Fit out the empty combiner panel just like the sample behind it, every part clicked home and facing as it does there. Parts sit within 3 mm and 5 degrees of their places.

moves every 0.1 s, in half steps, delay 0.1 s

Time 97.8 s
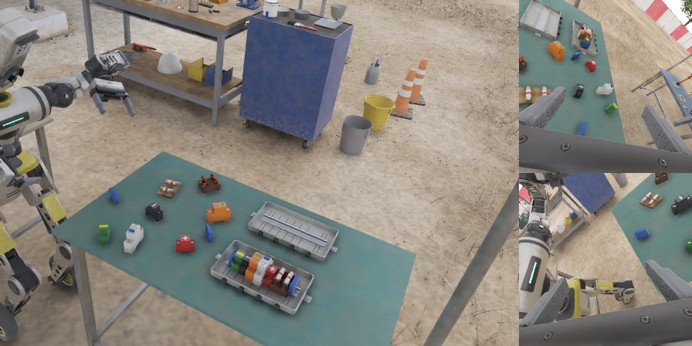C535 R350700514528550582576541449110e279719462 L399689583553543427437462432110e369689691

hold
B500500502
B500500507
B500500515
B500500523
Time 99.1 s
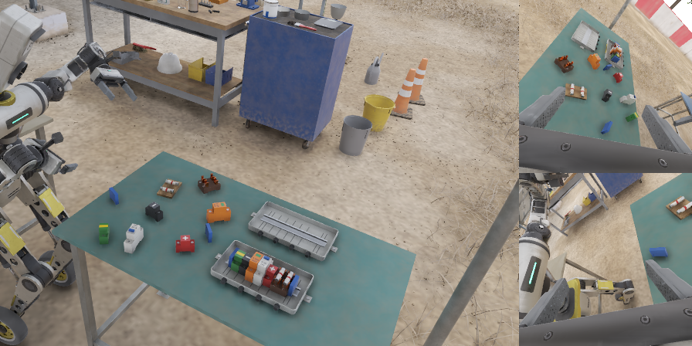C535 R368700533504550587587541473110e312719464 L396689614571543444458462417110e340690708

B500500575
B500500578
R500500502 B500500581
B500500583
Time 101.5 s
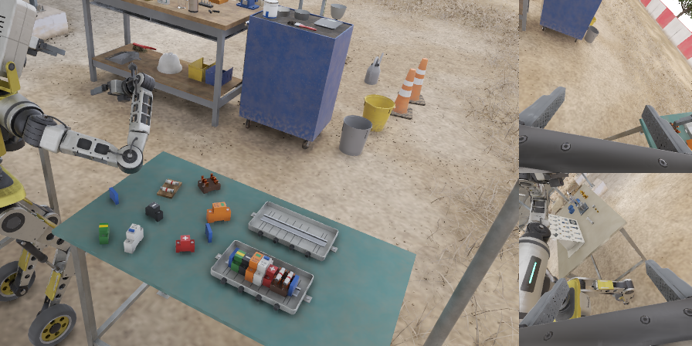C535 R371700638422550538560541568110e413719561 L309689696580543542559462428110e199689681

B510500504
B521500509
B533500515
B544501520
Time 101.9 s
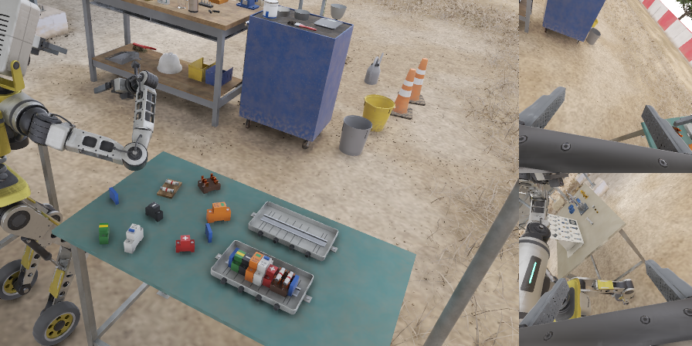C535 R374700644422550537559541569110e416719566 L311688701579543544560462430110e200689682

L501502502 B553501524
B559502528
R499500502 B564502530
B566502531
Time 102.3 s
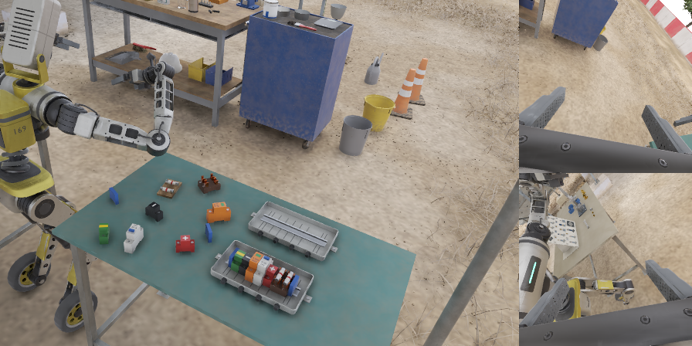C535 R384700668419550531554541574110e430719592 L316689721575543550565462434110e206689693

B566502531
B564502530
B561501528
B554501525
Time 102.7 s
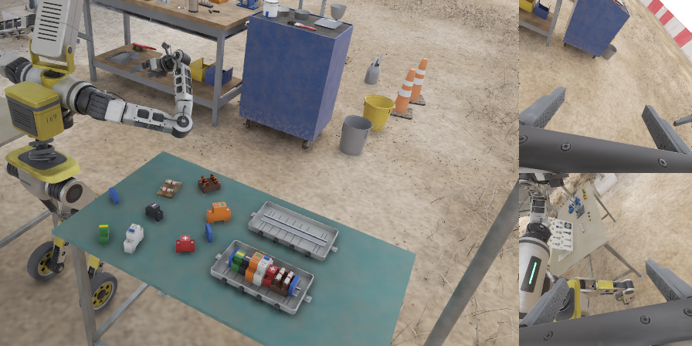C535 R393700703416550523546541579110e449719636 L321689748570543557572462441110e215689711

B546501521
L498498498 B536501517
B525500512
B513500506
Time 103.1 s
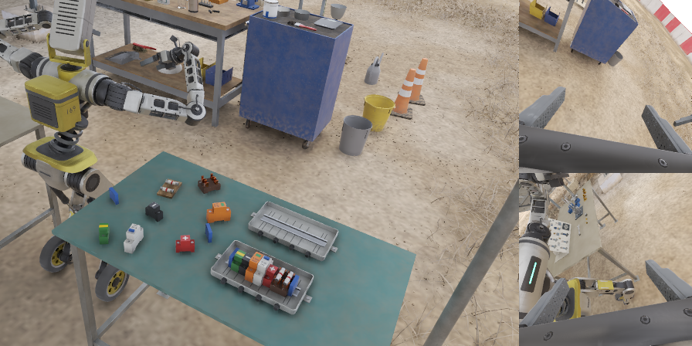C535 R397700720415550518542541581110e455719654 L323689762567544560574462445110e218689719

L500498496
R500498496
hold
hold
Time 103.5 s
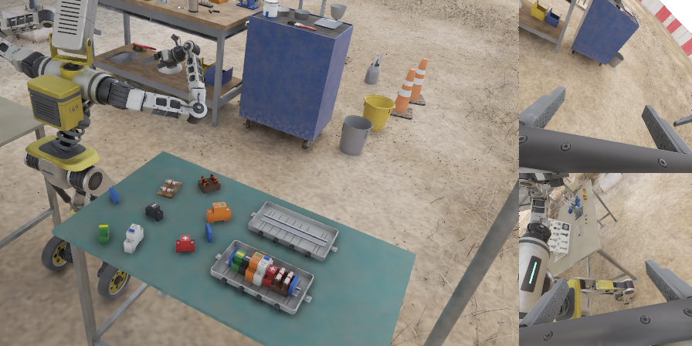C535 R397700722415550518542541581110e457719658 L323689763566543561575462445110e219689720

hold
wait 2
B502500498
B505500494
B510500489
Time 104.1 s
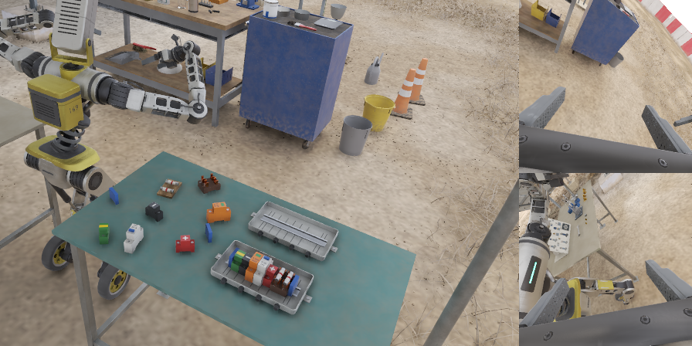C535 R397700722415550518542541581110e457719658 L323689763567543561575462445110e219689721

B514500484
B519500479
B523499474
B526499470
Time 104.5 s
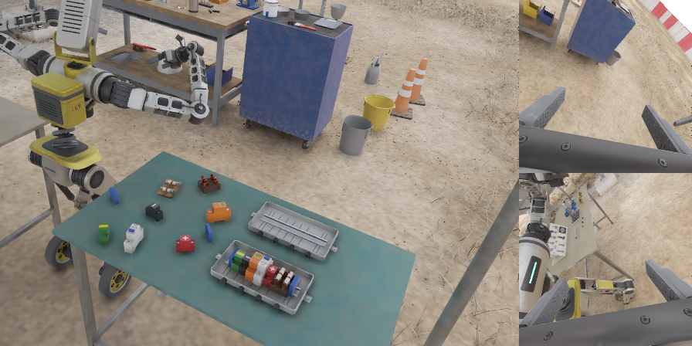C535 R403700724416550522545541579110e459719657 L330689769569543558572462442110e225689731

R502500500 B530499466
L502500500 B534499462
B538499458
B541498453
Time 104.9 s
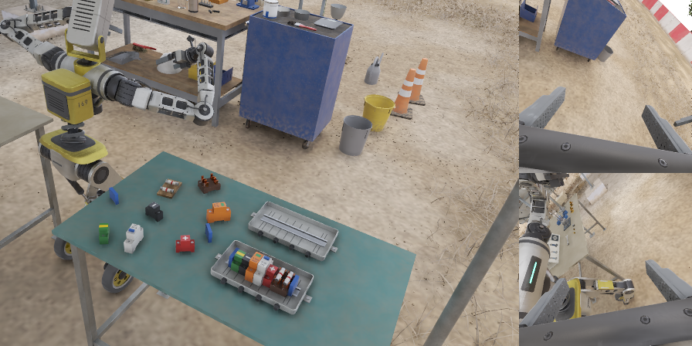C535 R415700727419550530553541574110e465719655 L348689779575543551566462435110e239689752

B544498449
B548497446
B551497443
B554497439
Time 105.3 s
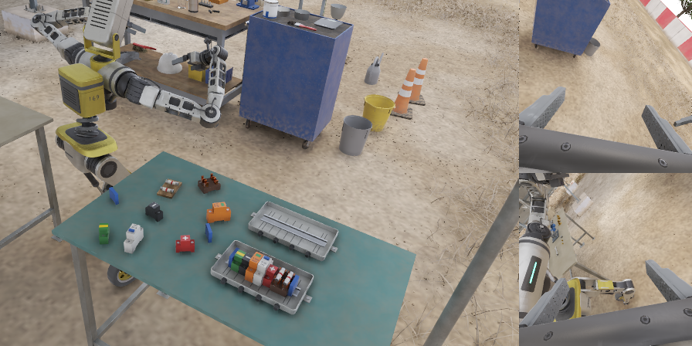C535 R434700730424550542563541566110e473719652 L375689791581543539556462426110e264688781

B557497435
B560496432
R502502499 B562496429
B565496426
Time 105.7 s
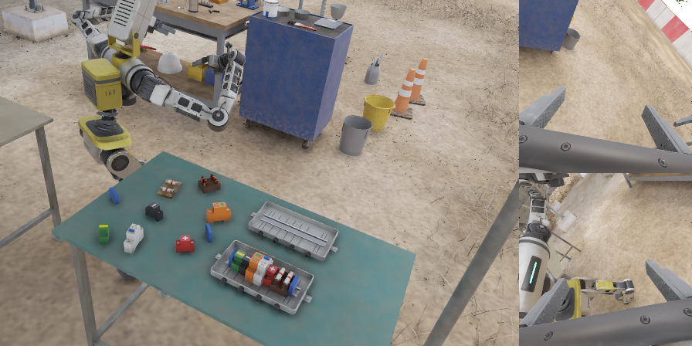C535 R459700730434550556575541552110e482719646 L413689801587543523541462417110e301688812

L502500499 B567495424
B569495422
B570495420
B572495418
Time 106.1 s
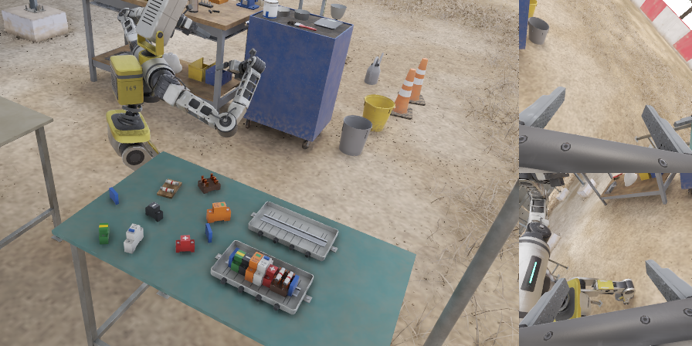C535 R488700724448550569584541534110e491719636 L459689803590543503521462410110e352688839

B573494417
R501500498 B575494416
B576494414
B576494413
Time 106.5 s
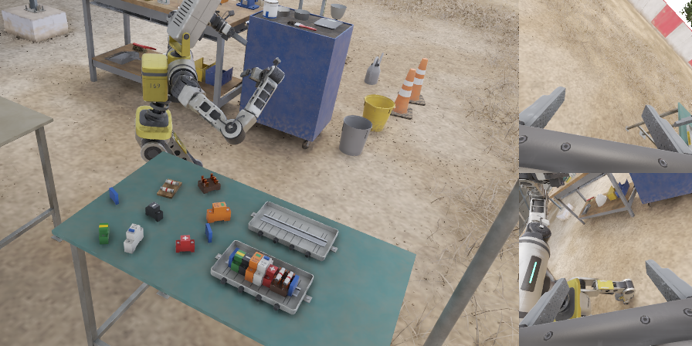C535 R517700709466550580590541512110e499719624 L509689794588543481498462407110e413688854

B576494413
B577494413
B577494412
B577494412
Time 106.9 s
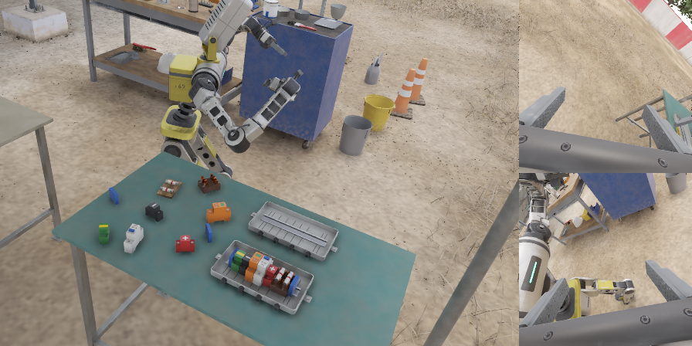C535 R543700687488550586590541489110e503719609 L556689771580543459474462411110e480688854

B577494413
B576494414
B575494415
B574494416
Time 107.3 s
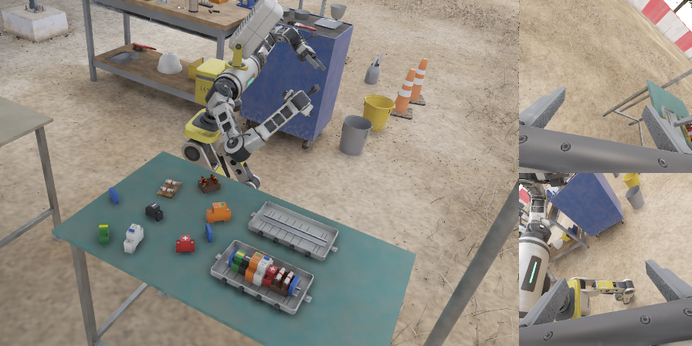C535 R562700659510550586584541466110e503719594 L597689737567543439452462421110e544688836

B572494418
B571495420
B569495421
B567495423
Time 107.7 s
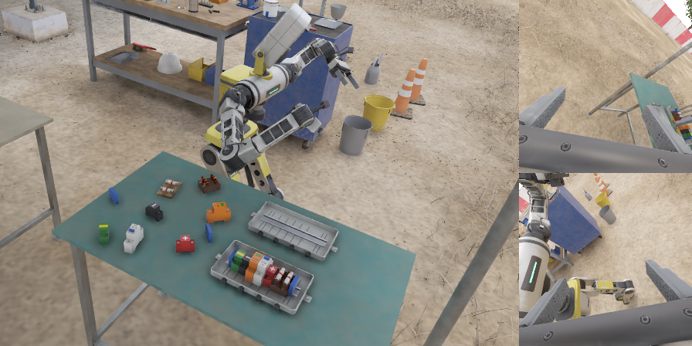C535 R573700629531550581574541446110e500719580 L625689695550543425434462435110e599688805

B565495426
B563496429
B561497431
B558497434
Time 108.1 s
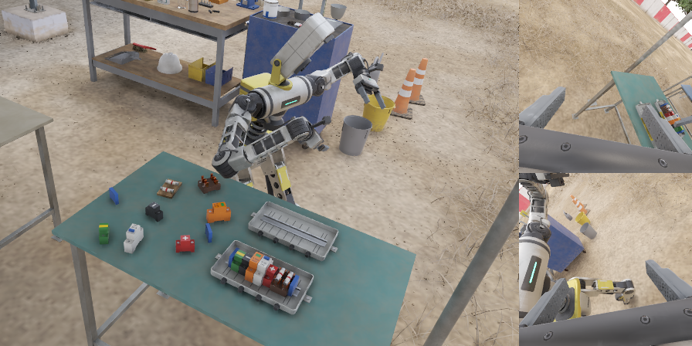C535 R576700600548550572560541431110e494719568 L642689653532543416421462451110e640688766

B555497437
B552497441
B549497445
B546498448
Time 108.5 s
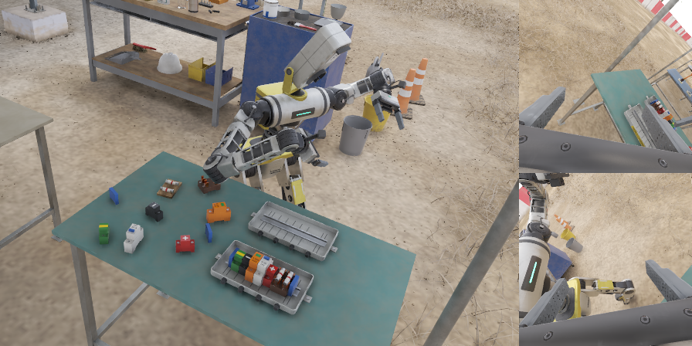C535 R573700575561550562546541421110e487719560 L648689615515543411414462467110e668688726

R500500500 B542498452
L500498503 B539499456
B535499460
B531499464
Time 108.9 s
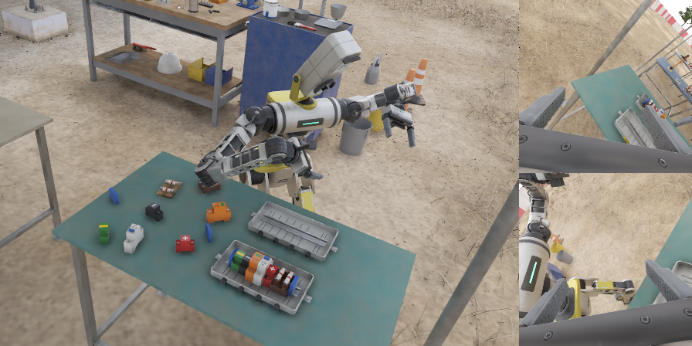C535 R568700557569550552534541415110e481719554 L648689585502544410410462479110e684688692

B527499469
B524499474
R502500501 B520500478
B515500483
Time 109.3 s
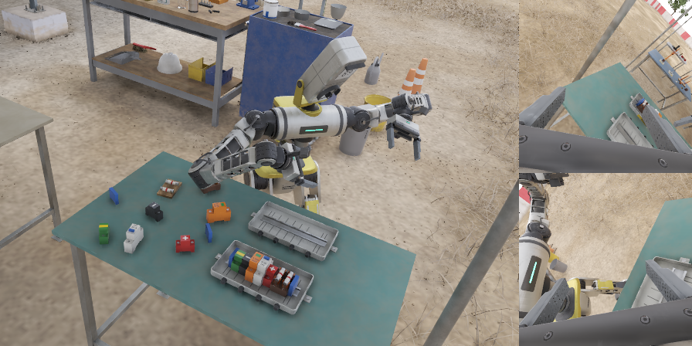C535 R563700545574550545526541413110e476719551 L646688566494543410408462488110e692688669

L500500503 B511500487
B507500492
B503500496
B501500493
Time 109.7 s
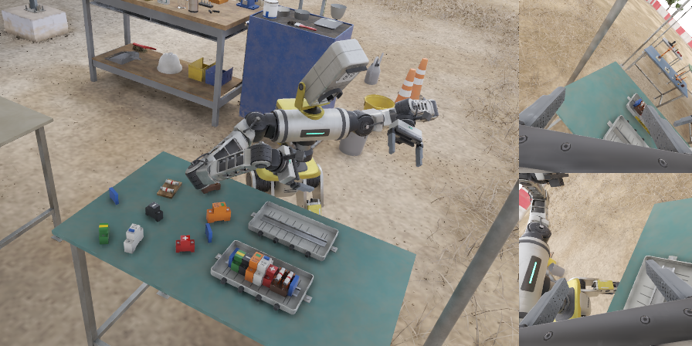C535 R561700540576550542522541412110e474719550 L644689558490543410408462492110e695689659

B500500481
B500500465
L499500497 B500500451
L498500499 B500500441
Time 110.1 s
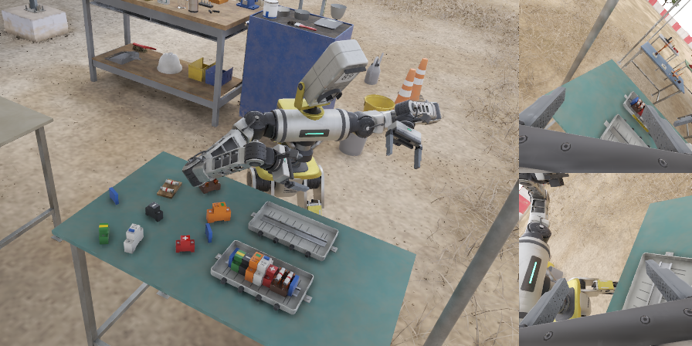C535 R554700541579550537516541410110e467719558 L639689553483543411407462499110e696689647

B500500433
L498500499 B500500428
R497500501 B500500426
B500500428
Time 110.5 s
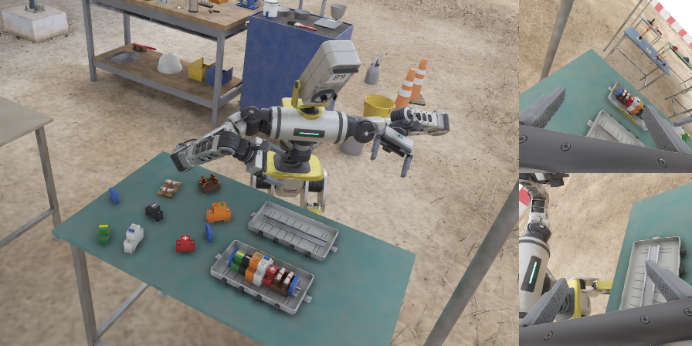C535 R538700544584550522500541409110e456719575 L623689541468543416409462515110e696688627

B500500434
B500500443
R502500498 B500500454
L502500500 B500500467
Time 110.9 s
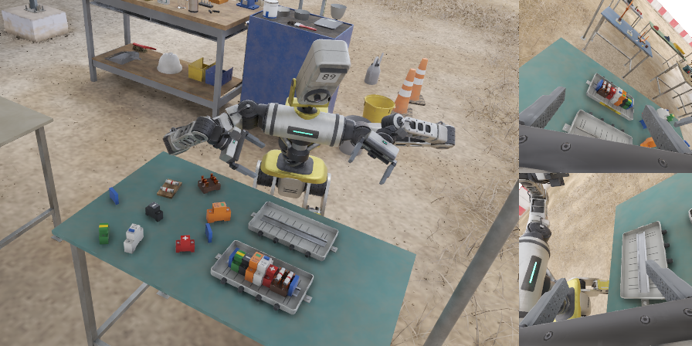C535 R520700552587550505482541411110e446719598 L603689532452543423413462533110e692688602

B500500482
L502500500
R502500500 L502500502
hold
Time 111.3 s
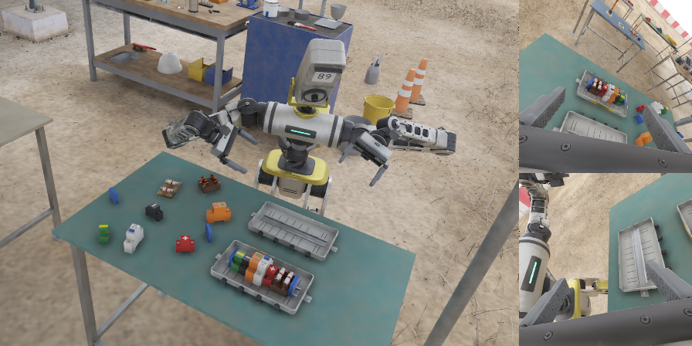C535 R515700555587550500476541412110e444719606 L596689530448543427416462538110e689688593

hold
hold
R496506481496512504462
R492514461493524505500
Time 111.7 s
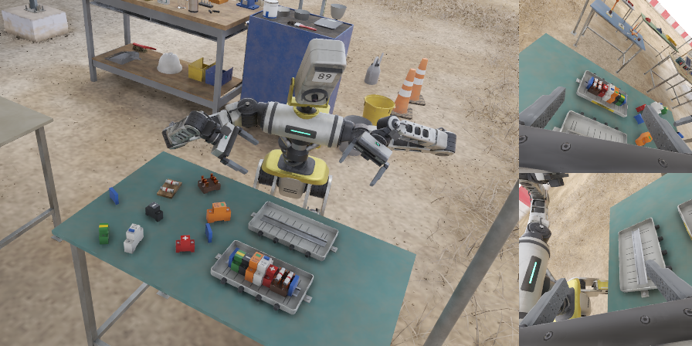C535 R516700555587550500476541412110e444719605 L597689530448543427416462538110e690689594

R489520447493532507500
R488522442493534509500
R488522442493536509500
R488520444493538509500
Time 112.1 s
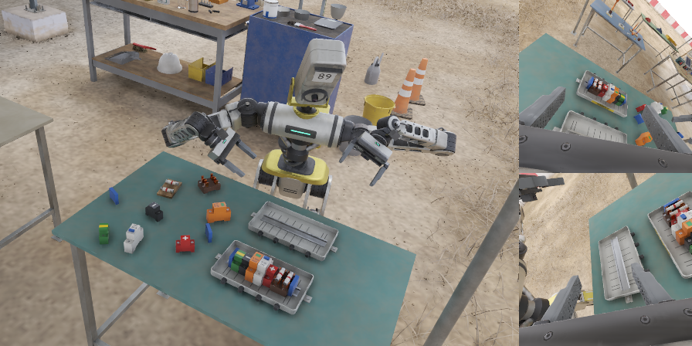C535 R514704545582554480456535417072e443718607 L597689530448543427416462538110e690689594

R486522444495538512500
R485522446497536512500
R485522450497536512500
R485520452497536512500
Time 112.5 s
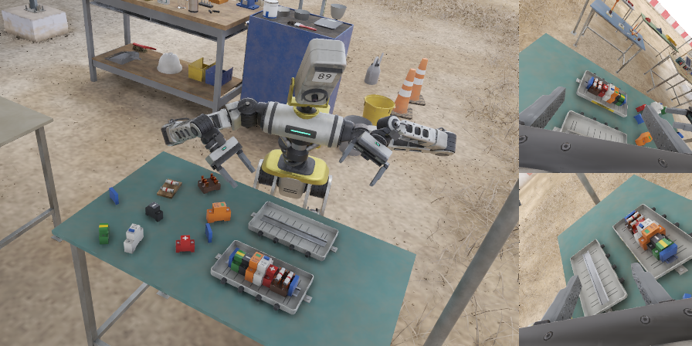C535 R511709533569559457433528431072e443717608 L597689530448543427416462538110e690689594

R485520454497536512500
R484522456499536510500
R484522458499536510500
R486522462501536512500
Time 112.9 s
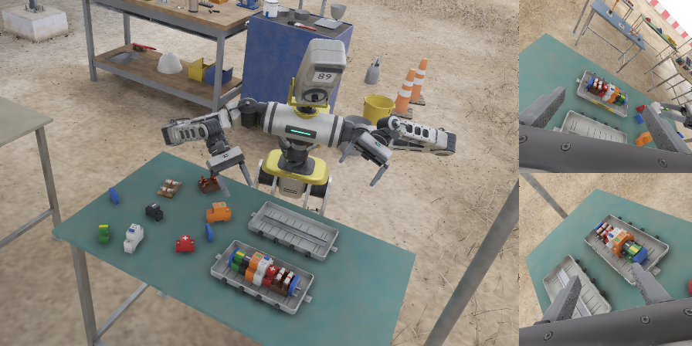C535 R507714522547563439414520454072e444716605 L597689530448543427416462538110e690689594

R486522464501536512500
R483522468501536512500
R483522472503536510500
R485520474505536511500
